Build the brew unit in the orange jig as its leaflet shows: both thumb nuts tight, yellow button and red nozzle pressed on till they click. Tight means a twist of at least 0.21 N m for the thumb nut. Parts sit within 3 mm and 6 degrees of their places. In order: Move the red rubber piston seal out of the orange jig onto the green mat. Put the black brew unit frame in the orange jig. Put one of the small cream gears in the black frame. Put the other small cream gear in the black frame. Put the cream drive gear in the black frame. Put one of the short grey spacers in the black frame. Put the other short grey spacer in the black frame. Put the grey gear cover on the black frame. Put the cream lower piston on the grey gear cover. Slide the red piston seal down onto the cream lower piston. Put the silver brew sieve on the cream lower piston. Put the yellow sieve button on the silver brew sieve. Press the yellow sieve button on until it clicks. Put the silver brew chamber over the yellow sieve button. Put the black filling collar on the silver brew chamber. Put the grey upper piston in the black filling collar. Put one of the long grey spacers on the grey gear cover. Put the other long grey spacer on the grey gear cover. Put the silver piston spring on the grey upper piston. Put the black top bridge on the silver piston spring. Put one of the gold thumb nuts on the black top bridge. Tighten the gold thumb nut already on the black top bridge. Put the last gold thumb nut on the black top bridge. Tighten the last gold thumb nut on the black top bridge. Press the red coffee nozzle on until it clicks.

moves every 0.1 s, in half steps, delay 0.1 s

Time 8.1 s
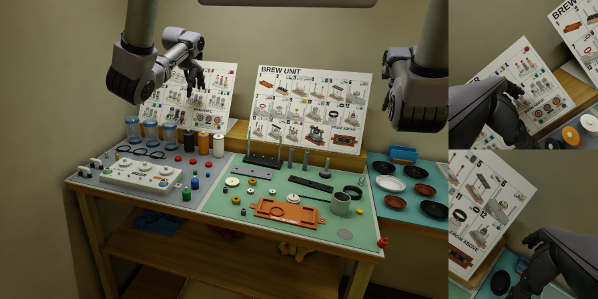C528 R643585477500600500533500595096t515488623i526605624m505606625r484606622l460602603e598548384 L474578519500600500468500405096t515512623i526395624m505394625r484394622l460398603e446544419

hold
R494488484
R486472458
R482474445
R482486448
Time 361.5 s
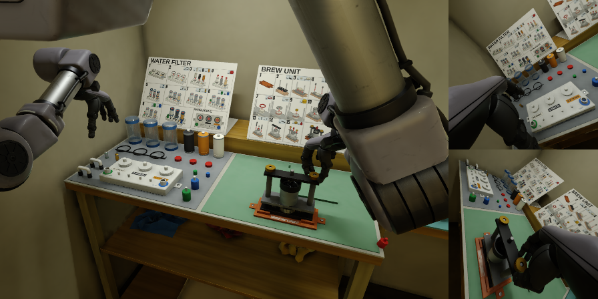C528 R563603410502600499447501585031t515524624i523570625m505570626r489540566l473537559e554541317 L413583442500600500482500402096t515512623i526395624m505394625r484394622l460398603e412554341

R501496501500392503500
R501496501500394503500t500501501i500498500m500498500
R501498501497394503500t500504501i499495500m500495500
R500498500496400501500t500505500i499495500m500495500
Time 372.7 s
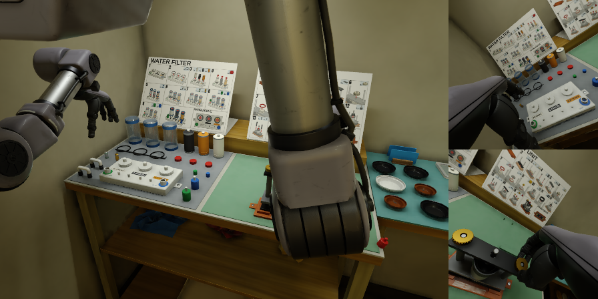C528 R563604410500600500548500588017t508531623i522562625m505563625r488543556l472540551e527552310 L413583442500600500482500402096t515512623i526395624m505394625r484394622l460398603e412554341

Rt513528490i499487496m500486494
R500500500500504500500t504510498i500496499m500495499
R500500500500498500500t499500500i500500499m500501500
R500500500500466500500i500501500
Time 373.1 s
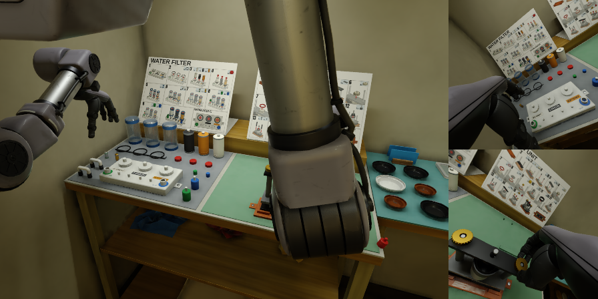C528 R563604410500600500547500588020t508529624i522563625m505564625r488543556l472540551e528552310 L413583442500600500482500402096t515512623i526395624m505394625r484394622l460398603e412554341

R501500499499434499500t501500500i500501500m500501500
R501500499500418500500t501500499i500501500m500501500
R500500500499420501500t500498499i500502500m500503500
R501498501501450501500t502494500i500505500m500506500r500499503l500499502
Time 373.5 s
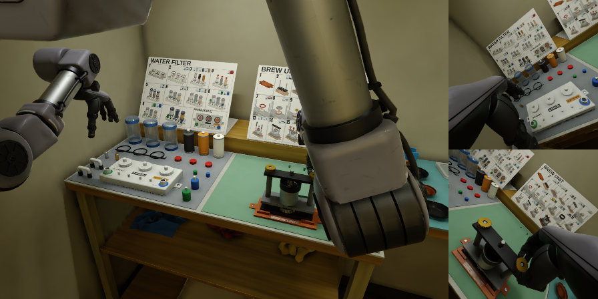C528 R563604410501600499494501600024t508527623i522566625m505566625r488543556l472540551e543546309 L413583442500600500482500402096t515512623i526395624m505394625r484394622l460398603e412554341

R500498500501482501500t505494501i501506500r500499505l500499504
R499500499t506497501i500504500m500502500r500499505l500499504
Rt505502501i500498500m500498500r500498507l501498507
Rt502506500i500496500m500495500
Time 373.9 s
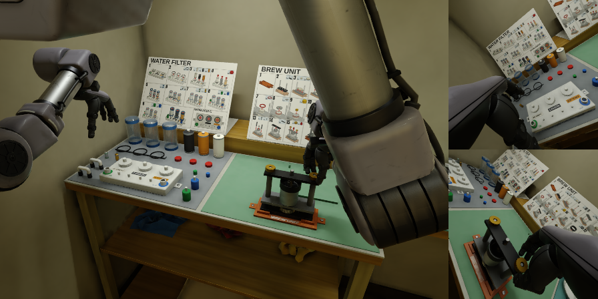C528 R563604410500600500486500599033t514523624i523571625m505570625r489541562l473538556e545545309 L413583442500600500482500402096t515512623i526395624m505394625r484394622l460398603e412554341

Ri500496500m500495500l500499503
Rt500505500i500496500m500495500
Rt500504500i500496500m500495500
Rt500499500i500496500m500499500
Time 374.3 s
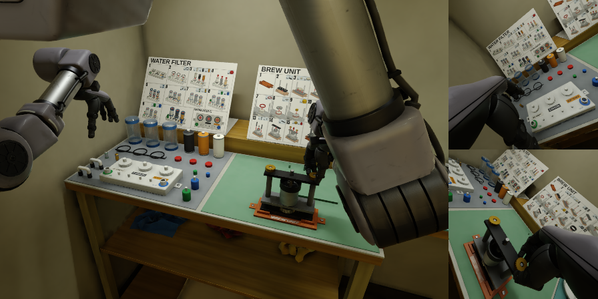C528 R563604410500600500487500599023t515527625i522565625m505564626r489540566l473537560e545545309 L413583442500600500482500402096t515512623i526395624m505394625r484394622l460398603e412554341

Ri500496500
Rt501509498i500497499m500495498
Rt502524493i499492497m500488495r500500498l500500498
Rt503530489i499488496m500486494r500500497
Rt503528490m500486494r500500497l500500497
R500500500500508500500i499488496m500485494r500500497
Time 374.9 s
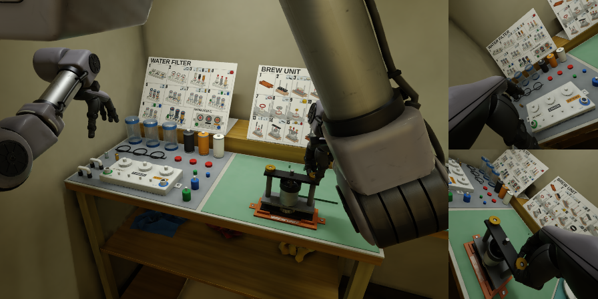C528 R563604410500600500487500599019t515530624i522564625m505564625r489540563l473537557e545545309 L413583442500600500482500402096t515512623i526395624m505394625r484394622l460398603e412554341

R500500500500518500500r500500497l500500498
R500500500500522500500r500500497l500500498
R500500500500522500500t504531487i499486495m500483492r500501497l500500498
R501500501500522500500t506534485i499484494m500481491r500501497l500501498
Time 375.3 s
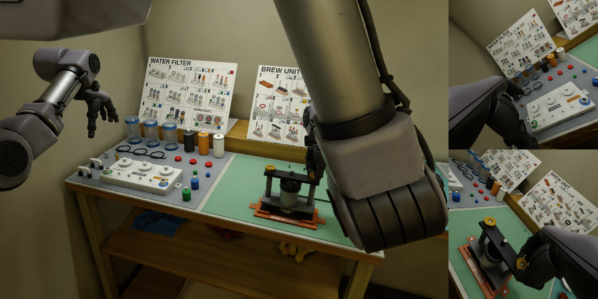C528 R562604410500600500501500600019t513530624i522563625m505564626r489540559l473537555e541546308 L413583442500600500482500402096t515512623i526395624m505394625r484394622l460398603e412554341

R501500501500520500500t508537482i499482493m500480490l500501498
R501500501500522500500t509537483r500501498l500501498
R503500500499522499500l500501498
R503500500499522499500r500501499
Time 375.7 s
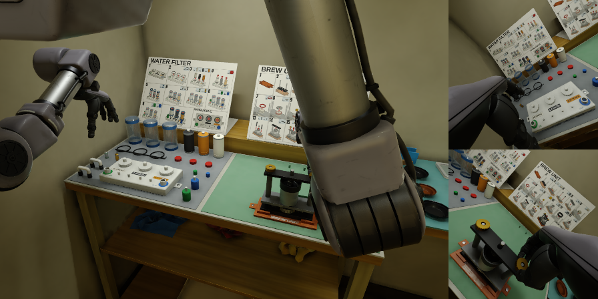C528 R562604410500600500517500599018t511530624i522563625m505563625r488542556l473539552e537548308 L413583442500600500482500402096t515512623i526395624m505394625r484394622l460398603e412554341

R501500501500522500500
R500500500500522500500t512537483m500481491r500501500l500501499
R500500500500522500500
R500500500500514500500
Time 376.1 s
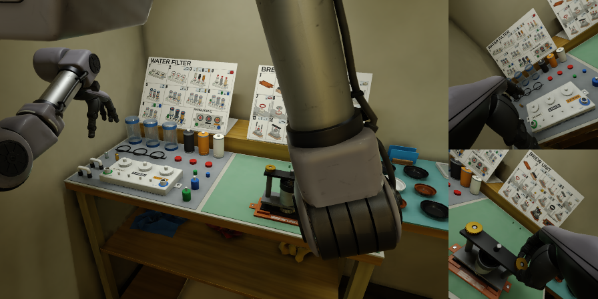C528 R563604410500600500532500595017t510531624i522563625m505562625r488543556l472540551e532550309 L413583442500600500482500402096t515512623i526395624m505394625r484394622l460398603e412554341

Rt513537482
R499500501
hold
Rt511529489i499486495m500486494
Rt504510498i500495499m500495499
R499500501500498500500t500499500i500501500m500501500
R500500500500480500500
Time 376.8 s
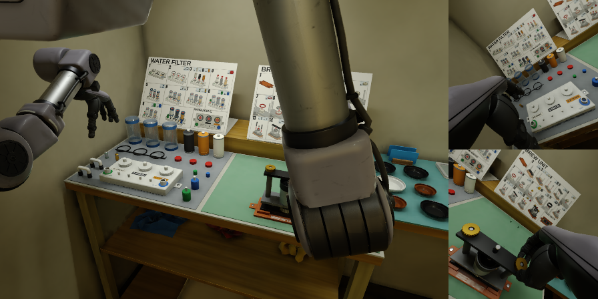C528 R563604410500600500534500594019t510529624i522563625m505563626r488543556l472540551e532550309 L413583442500600500482500402096t515512623i526395624m505394625r484394622l460398603e412554341

R500500500500464500500i500501500
R500500500500474500500t501500500i500501500m500501500
Rt500498500i500503500m500503500
Rt502494500i501507500m500507500r500499503l500499502
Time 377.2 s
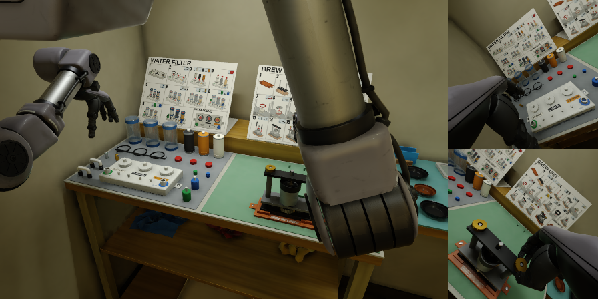C528 R563604410500600500516500599023t510527624i522565625m505564625r488543556l472540551e537548308 L413583442500600500482500402096t515512623i526395624m505394625r484394622l460398603e412554341

Rt505501500i500499500m500499500r500497510l501497509
Rt505502500m500495500
Rt503501500m500495500l500499506
Rt501500500i500496500m500495500
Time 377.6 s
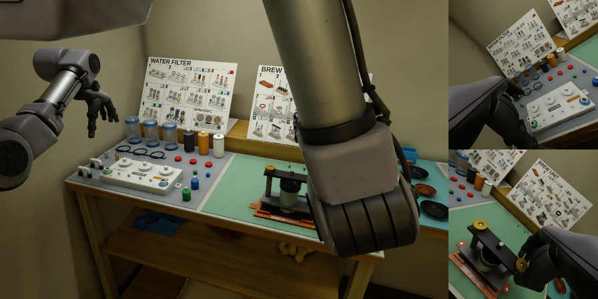C528 R563604410500600500516500599024t514526624i522566625m505564625r489540565l473537559e537548308 L413583442500600500482500402096t515512623i526395624m505394625r484394622l460398603e412554341

Ri500496500m500500499
hold
Rt501508498m500495498l500500499
Rt502522493i499491497m500488496r500500497l500500498
Rt503528490i499487495m500486494l500500497
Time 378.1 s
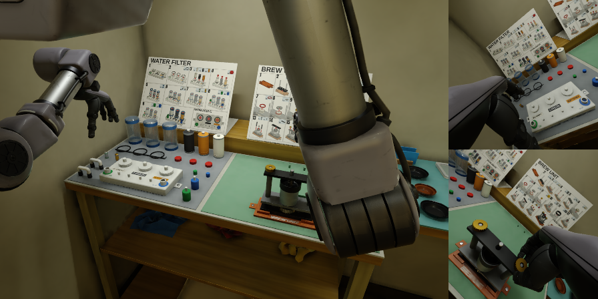C528 R563604410500600500516500599021t515527624i522564625m505563625r489540566l473537559e537548309 L413583442500600500482500402096t515512623i526395624m505394625r484394622l460398603e412554341

R499500499500508500500t503526491r500500497
R499500499500518500500t503526491m500487494r500500497l500500498
R500500500500522500500m500487495l500500498
R500500500500522500500t505529489i499486495m500485494r500500497l500500498
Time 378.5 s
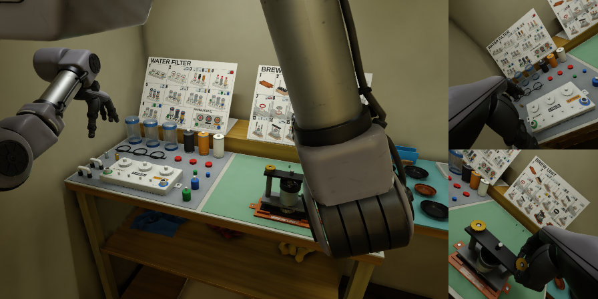C528 R563604410500600500525500597019t513528624i522562625m505562625r489540561l473537556e534549309 L413583442500600500482500402096t515512623i526395624m505394625r484394622l460398603e412554341

R500500500500522500500t507533486i499484494m500483492r500501497l500500498
R500500500499522499500t509536484i499483493m500480490l500501498
R500500500499522499500r500501498l500501498
R501500499500522500500r500501498l500501498
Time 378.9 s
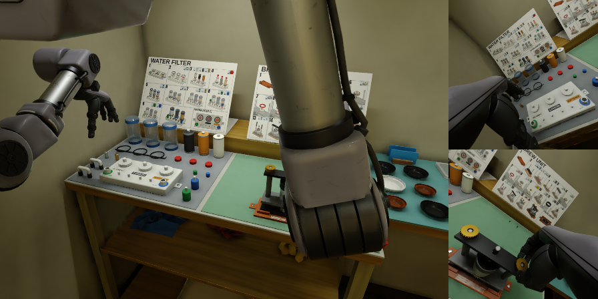C528 R562604410500600500540500592018t510529623i522562624m505562625r488541558l473538553e529551310 L413583442500600500482500402096t515512623i526395624m505394625r484394622l460398603e412554341

R501500499500522500500t512536484i499484494
R501500499500522500500
R500500500500522500500r500501499l500501499
R500500500499522499500
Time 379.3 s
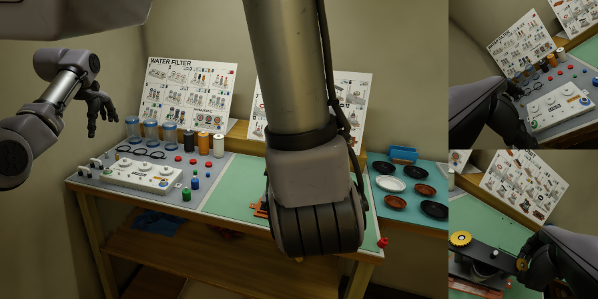C528 R562604410500600500554500584018t509529623i522561624m505563625r488542556l473539552e525553312 L413583442500600500482500402096t515512623i526395624m505394625r484394622l460398603e412554341

R501500499499514499500t514537483l500501499
R503500497500506500500
hold
Rt507535484i499487495m500479489
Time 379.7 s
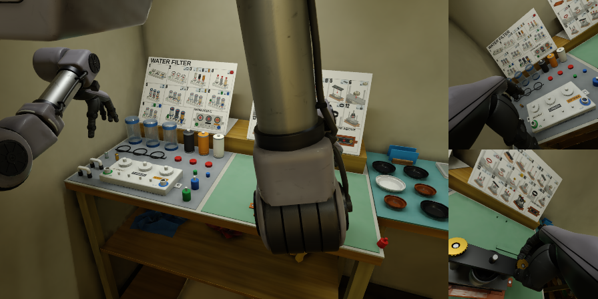C528 R562604410500600500560500580017t516529624i522559624m505563625r488543556l472540551e523553313 L413583442500600500482500402096t515512623i526395624m505394625r484394622l460398603e412554341

hold
Rt505527490i499490496m500484492
Rt502510498i500497499m500494498
R501500499500496500500t500499500i500501500m500500501
R503500497500462500500m500501500
R503500494499426499500
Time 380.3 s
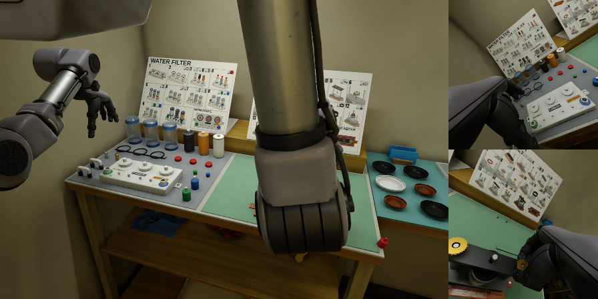C528 R562604411500600500550500586021t516527624i522562624m505564626r488543556l472540551e526552311 L413583442500600500482500402096t515512623i526395624m505394625r484394622l460398603e412554341

R503500494500410500500t500500499i500500499m500501500
R501500499499414501500t499498500i500501500m500503500
R500498500501446501500t499496500i500504500m500506500r500499503l500499502
Rt499496500i501506500r500499505l500499504
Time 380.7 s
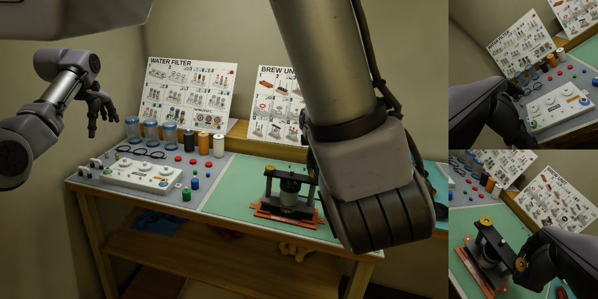C528 R563604410501600500497500600027t516525624i522566625m505567626r488542556l472539551e542546309 L413583442500600500482500402096t515512623i526395624m505394625r484394622l460398603e412554341

Rt499498501r500499505l500499505
Rt499502501i500500501m500497500r500498508l500499507
Rt499505501m500494500
Rt500506500i500497501
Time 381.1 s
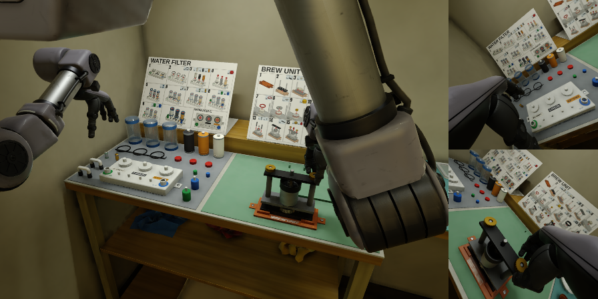C528 R563604410500600500496500600028t515525625i522569625m505567626r489540565l473538559e543546308 L413583442500600500482500402096t515512623i526395624m505394625r484394622l460398603e412554341

Rt500506500i499495500m500494500
Rt500501500i499494500m500497500
Ri499494499m500499499
Rt501509498i500496499m500495498
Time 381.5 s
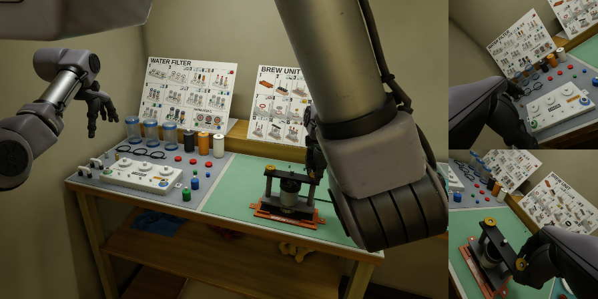C528 R563604410500600501496499600022t515526625i522564626m505564626r489540566l473538560e543546308 L413583442500600500482500402096t515512623i526395624m505394625r484394622l460398603e412554341

Rt502524493i499491497m500489496r500500497l500500498
Rt503532488i499487495m500485493
R500500500500508500500t503530488r500500497l500500497
R500500500500518500500i499486495m500485493r500500497
R500500500500520500500t504529489r500500497l500500498
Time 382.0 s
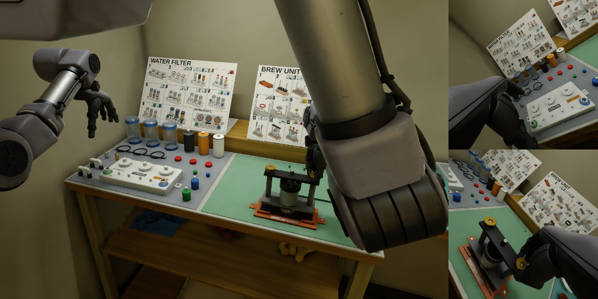C528 R563604410500600500500500600019t514530624i522563625m505563625r489540563l473538557e541546308 L413583442500600500482500402096t515512623i526395624m505394625r484394622l460398603e412554341

R501500501500520500500r500500497l500500498
R501500501499522499500t506531488i499485495m500484493r500500497l500500498
R501500501499522499500t507534485i499483494m500482492r500501497l500500498
R501500501500522500500t509537483i498481493m500481491l500501498
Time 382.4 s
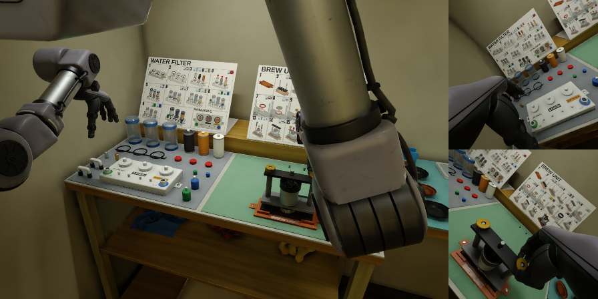C528 R562604410500600500516500599018t512530624i522563625m505563625r489540559l473538554e536548308 L413583442500600500482500402096t515512623i526395624m505394625r484394622l460398603e412554341

R501500499500522500500t510539481m500480490r500501498l500501498
R500500500500522500500r500501499l500501498
R500500500500522500500r500501499
R501498501500522500500
